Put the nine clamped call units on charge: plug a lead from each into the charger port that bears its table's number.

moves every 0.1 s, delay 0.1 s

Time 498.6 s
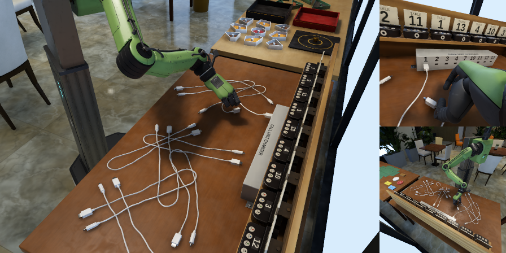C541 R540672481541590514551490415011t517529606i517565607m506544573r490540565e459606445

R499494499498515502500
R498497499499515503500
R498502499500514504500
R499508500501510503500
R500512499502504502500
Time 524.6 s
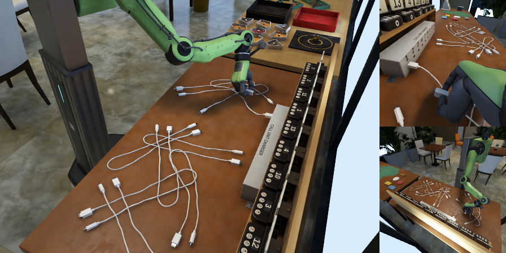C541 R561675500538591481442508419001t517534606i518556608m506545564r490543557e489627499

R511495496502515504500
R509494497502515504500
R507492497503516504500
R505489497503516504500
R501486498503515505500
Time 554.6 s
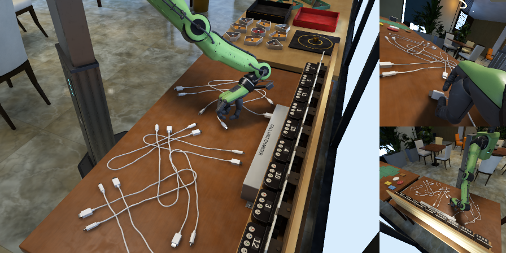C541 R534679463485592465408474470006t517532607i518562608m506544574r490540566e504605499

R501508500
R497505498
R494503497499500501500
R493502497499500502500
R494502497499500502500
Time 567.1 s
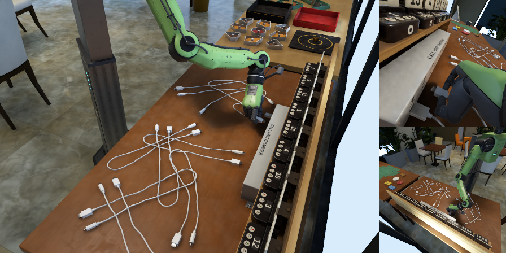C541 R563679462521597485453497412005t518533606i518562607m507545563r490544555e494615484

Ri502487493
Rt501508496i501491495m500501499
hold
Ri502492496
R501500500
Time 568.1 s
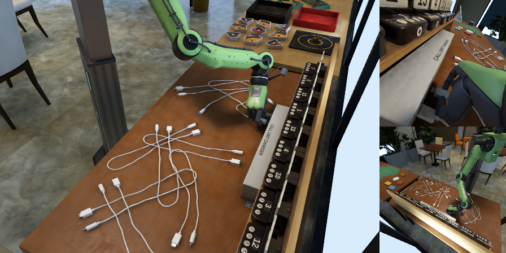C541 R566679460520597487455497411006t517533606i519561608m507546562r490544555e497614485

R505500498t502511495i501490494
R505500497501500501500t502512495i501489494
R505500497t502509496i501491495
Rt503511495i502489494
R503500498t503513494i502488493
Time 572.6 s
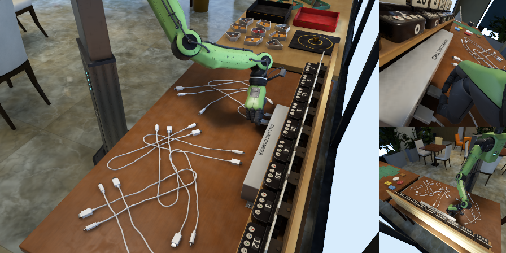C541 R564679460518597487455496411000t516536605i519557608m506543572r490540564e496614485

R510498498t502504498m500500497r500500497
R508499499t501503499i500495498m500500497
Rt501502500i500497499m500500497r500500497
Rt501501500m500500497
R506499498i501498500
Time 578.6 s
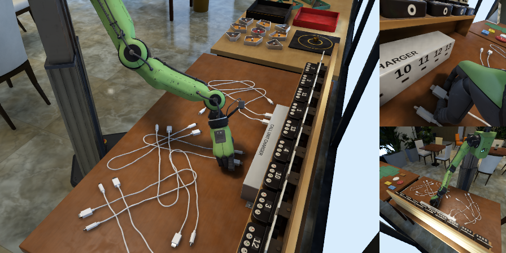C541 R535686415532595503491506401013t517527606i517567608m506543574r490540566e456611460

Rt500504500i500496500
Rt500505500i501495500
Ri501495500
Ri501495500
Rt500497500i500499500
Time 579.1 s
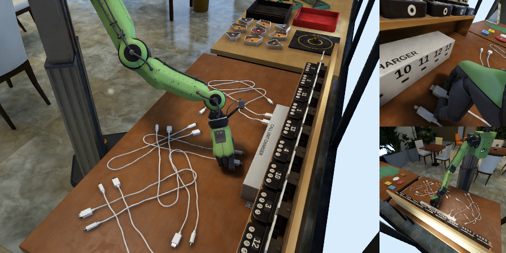C541 R535686415532595503491506401007t517531607i518563608m506543574r490540566e456611460

Rt501504497i501493496m500500498r500500498
Rt501513493i502487492m500500497r500500497
Rt502518491i503484490m500500497
Rm500500497r500500497
Rt502519491i504482490m500500497r500500497
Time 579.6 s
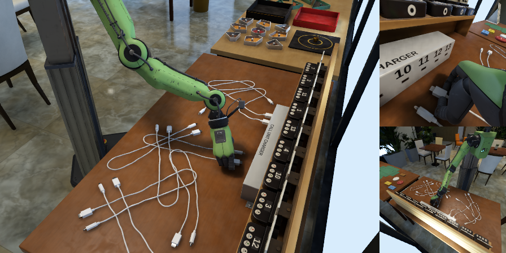C541 R535686415532595503491506401005t518532606i519561608m507544571r490540563e456611460

Ri502482489m500500497
Rm500500497r500500497
Ri504481488m500500497
Rm500500497r500501497
hold
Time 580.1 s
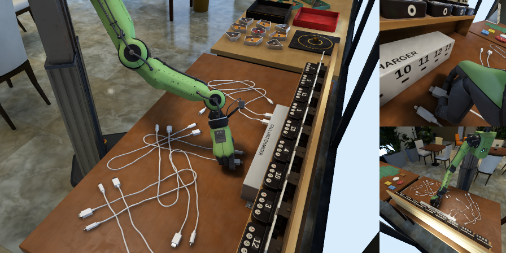C541 R535685415532595503491506401005t517532606i519561608m507544567r490540559e456611460

Rt503517491i504482489m500500497r500501498
hold
R500499501
R499493501499501500500i504483489m500501499r500501499
R498486501498501500500
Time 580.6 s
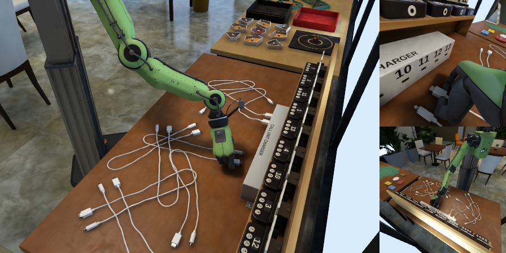C541 R535685415532595503491506401005t518532606i518561608m507544563r490541557e456611460

R495478502497504501500t502516491r500502499
R492475504497507501500
R487476506498511501500
R483481506499515501500
R481485505499517501500
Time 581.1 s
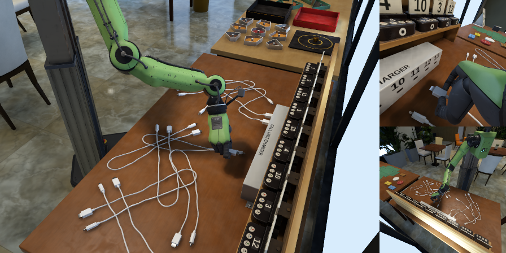C541 R530674417530595495478501402005t518532606i518561608m507545563r490543555e450611456

R479488505499517502500
R478490505498517502500
R477490505498517501500
R477490505497517501500
R478492504497515501500
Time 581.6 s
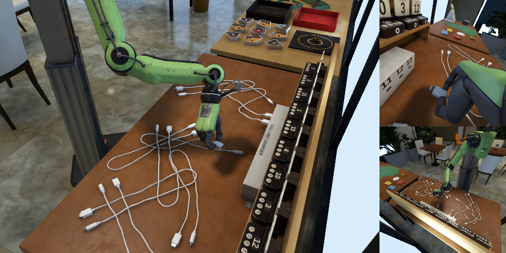C541 R519668419525595483450498414005t518532606i518561608m507545563r490543555e447611454

R486495502498510500500
R494498501499504500500
hold
hold
B501500501
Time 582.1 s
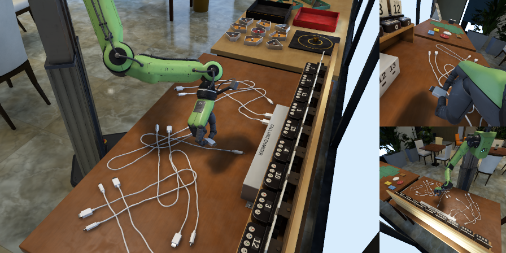C541 R514666420523595478440496420005t518532606i518561608m507545563r490543555e445611454

B510500510
B525501525
R504501502 B540501540
B548502547
B548502548
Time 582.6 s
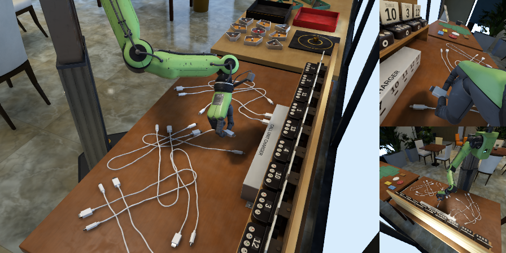C541 R535666433525595480447496416005t518532606i518561608m507545563r490543555e460611460

B540501541
B525501524
hold
R496498498
R497499498
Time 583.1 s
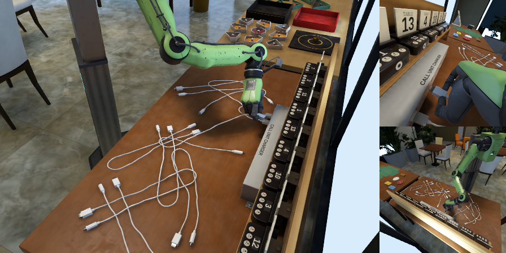C541 R559666452526595482455496411005t518532606i518561608m507545563r490543555e486611473

hold
hold
hold
hold
hold
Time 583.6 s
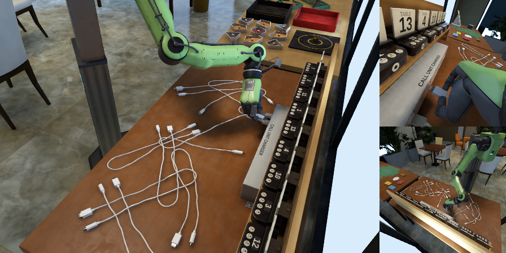C541 R559666451526595482455496411005t518532606i518561608m507545563r490543555e485611473

hold
hold
hold
Rt501516492
hold
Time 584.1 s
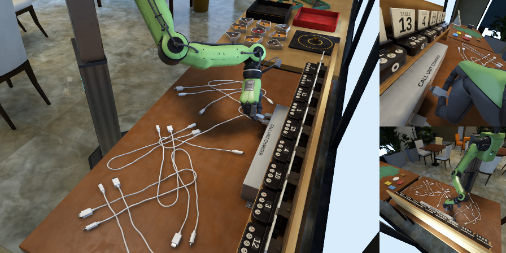C541 R559666451526595482455496411005t518532606i518561608m507545563r490543555e485611473

hold
hold
hold
hold
hold
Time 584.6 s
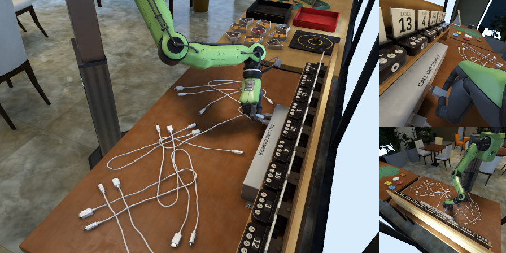C541 R559666451526595482455496411005t517532606i518561608m507545563r490543555e485611473

R489509506500500501500
R480519511501499502500
R485526508503498500500
R500526501504497498500
R511521495504498498500
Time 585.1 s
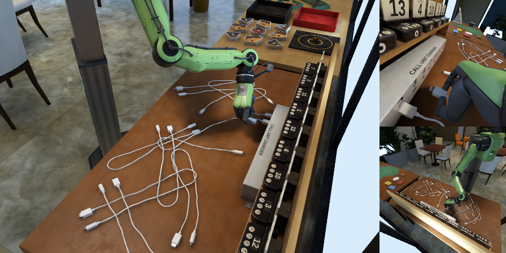C541 R554673454526595484457497410005t518532606i518561608m507545563r490543555e481614473

R515512493503499498500
R510505496
hold
hold
hold
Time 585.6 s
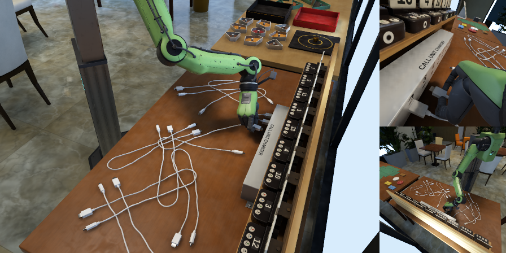C541 R558679452528595489458502409005t517532606i518561608m507545563r490543555e484614476

hold
R505499498500499501500
R509499496
R509499496501499501500
R506499497
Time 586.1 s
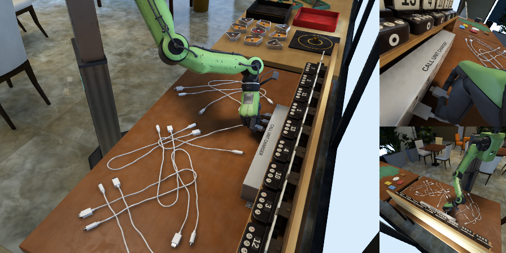C541 R560679451528596489459502409005t517532606i518561608m507545563r490543555e485614476

R505499498
R505499498
R504500498500499500500
R505499498
R505499498500500500500
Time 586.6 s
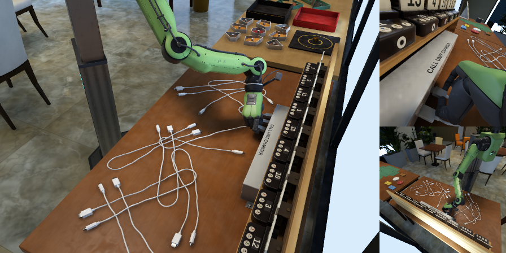C541 R562679450527596491460502408005t517532606i518561608m507545563r490543555e488613477

hold
hold
hold
R504500499
R506501499
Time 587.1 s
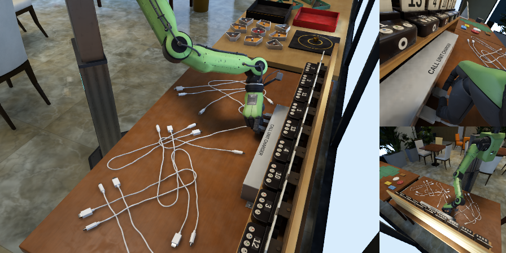C541 R563679450527596491460502409005t516532606i518561609m507545563r490543555e489613478

R507501499501499500500
R508500499
hold
hold
R506500499
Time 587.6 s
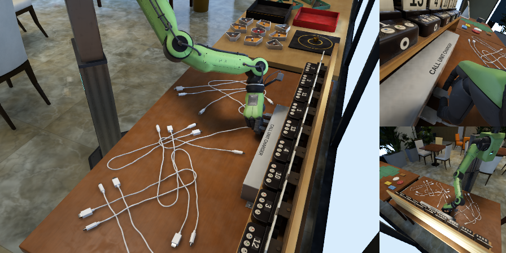C541 R563679450526596491460503408005t514533606i518561609m507545563r490543555e490612478

hold
R506500499t506517492i504481487
R507500499t506517491i504480486
R509500499
R510499498501500499500t505518490i503481488
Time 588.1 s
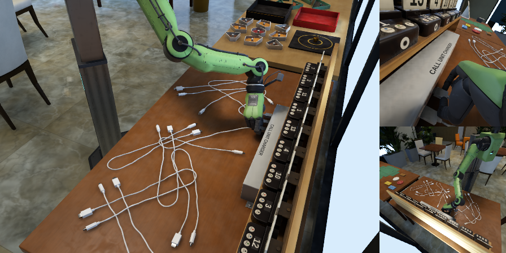C541 R563679450526596492460503408005t514533606i519561609m507545563r490543555e490612478

R510499498
R509499498
R508499499
hold
hold
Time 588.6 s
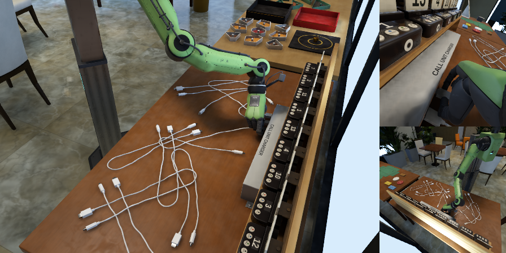C541 R565679449527596492460504408005t513533606i519561609m507545563r490543555e491612479

hold
R505499501t505513494i502485491
R504499501t501505498i500494497
Rt499499500i498500500
R504499502t500496501i495502500
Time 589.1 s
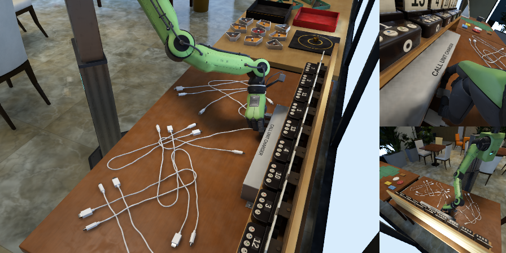C541 R565679449527596492460504409003t513535605i522562609m507545563r490543555e491612479

Rt501494502i499502500
R498500502t500495500i499503499
R493500503499500500500t500495501i500502499
R487500504498500501500t500495501i500501499
R484500504498500501500
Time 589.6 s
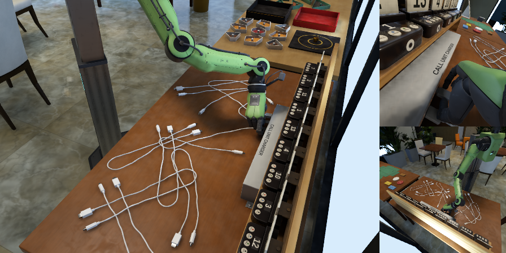C541 R564679450527596492460503408011t513529605i519567609m507545563r490543555e490612478

R484499504498500500500
R490499503t502501500i499500500m500499505r500498504
Rt503501500m500499506r500499505
R500500501t503501500i498499500m500500506r500499505
Rt502501500m500500506r500499506
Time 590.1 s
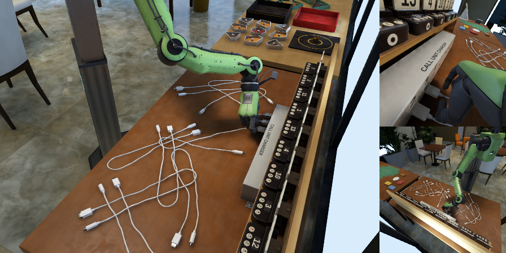C541 R559679451527596489460501408013t515527606i518567608m507544568r490542559e485614476

Rt502504500i500495499m500500506r500498506
R500501500i501494499
R500502499t501504500
R500502500i500495500
R500501500t500502500
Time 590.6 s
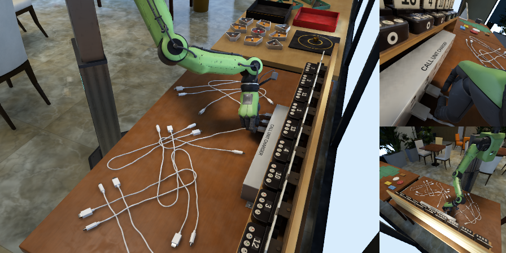C541 R559679451527596489460501408006t517531606i518561607m507544574r490540566e485614476

R501500500t500502500i500497500
R502500499t500503500
R503499499i500499500
R504499499t500501499i500497499m500500499r500500499
R505499499500500500500t501505497i501494497m500500497r500500497
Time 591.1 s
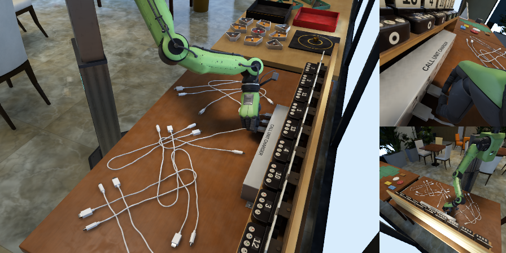C541 R560679451527596490460501408001t517535607i518558608m507544574r490540566e485614476

R507498498501500500500t502507496i502491496
R510498498i502493496m500500497r500500497
R511498498t501503499i501494498m500500497r500500497
Ri501495498m500500497
Rt500501500i500496499m500500497r500500497
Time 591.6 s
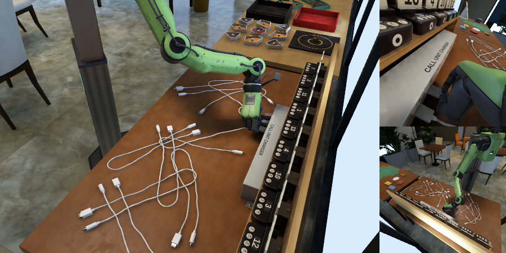C541 R561679450526596490460502409000t517538605i519555607m507544569r490540561e487613477

Ri500497499m500500497r500501497
Rt500499500i500498500m500500497
Ri500499500m500500499r500501500
R504499500m500500501r500500501
R502499501i500501500m500500502r500499501
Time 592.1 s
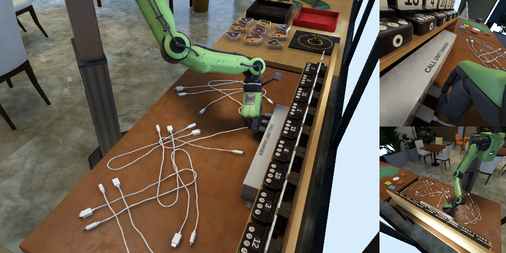C541 R561679451527596490460502409000t517537605i519555607m507544566r490541559e487613477

R500497501499499500500t500498500i500502499
R499493502
R497486503498500501500i500501500
R495481504497500501500i500502500m500500501r500500501
R495476506496495500500t500499501i499502501m500500504r500500504
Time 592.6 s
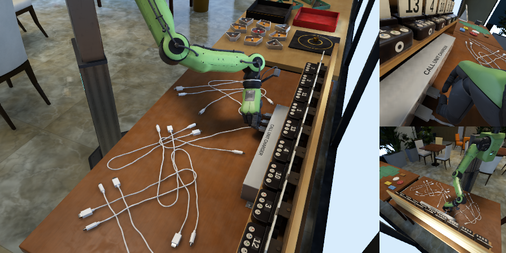C541 R560675452527596488460500408000t517535605i519558607m507544568r490540559e486613476

R498474508496490498500i499502501m500500505r500500505
R502476510497485497500m500500502r500500505
R504480511497482496500t500499501i500501500m499500502
R505484511498481495500m499500502
R506486511498481495500
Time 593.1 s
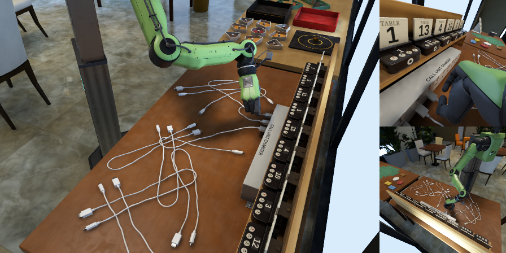C541 R561663456534593489482495402003t517534606i518560608m506543572r490540565e479611468

R506487511498481495500m500500502
R506488511498481495500
R507488510498481495500
R507488510498481495500
R506488511498481496500
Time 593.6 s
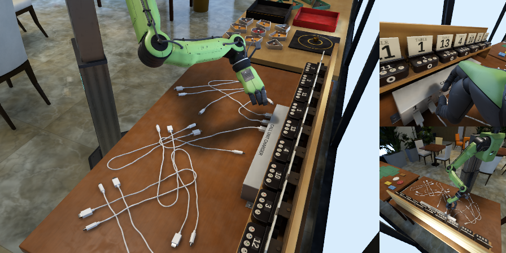C541 R564656462544590499516491402003t517534607i518561608m506543574r490540566e472605458

R506488512497481497500
R506487512497481497500
R506487511497481497500
R506487512496481498500
R507487512495481498500
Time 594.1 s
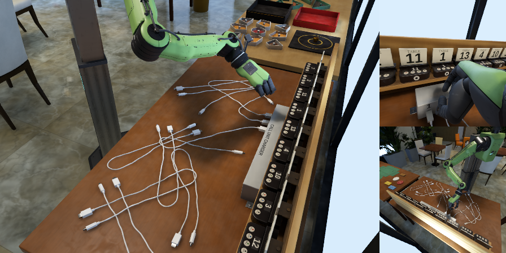C541 R568649468547587510548484413003t517534607i518561608m506543574r490540566e470594449

R507486512495481498500
R507486512495481499500
R507486513495481499500
R507485514495481499500
R508484514494482499500
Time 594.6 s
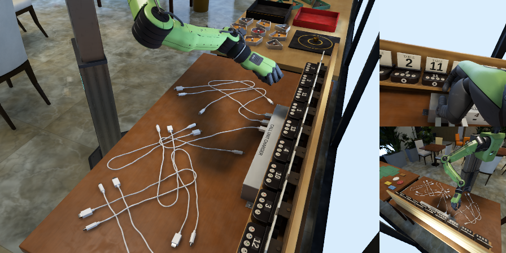C541 R571642475544588518573476437003t517534607i518561608m506543574r490540566e474581443

R508484514494482500500
R509484515494482500500
R509484516493481500500
R510484516494481499500
R510484516495481499500
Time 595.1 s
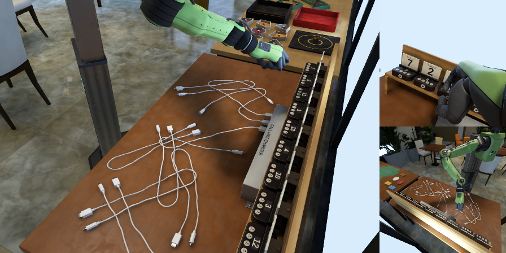C541 R575634482539590521588470464003t517534607i518561608m506543574r490540566e481565441

R510484517496481499500
R510484517497481499500
R509484515499481500500
R507483514501481500500
R506481514501481499500
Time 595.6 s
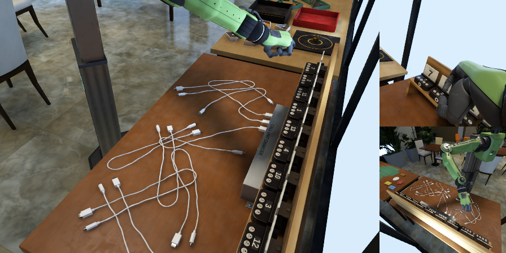C541 R580626490531591528595468498003t517534607i518561608m506543574r490540566e489553443

R505478515499481499500
R505476516496481498500
R505476517492482498500
R506477516490484498500
R505480515489486498500
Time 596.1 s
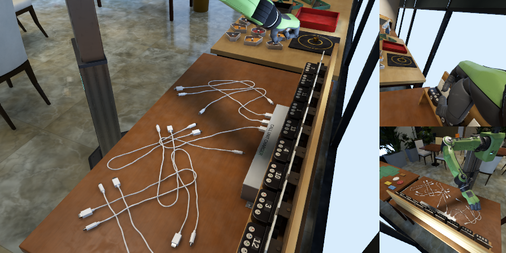C541 R583613499522593531588467535003t517534607i518561608m506543574r490540566e495542446

R503488509493491498500
hold
R500500499500500500500
hold
R500500500
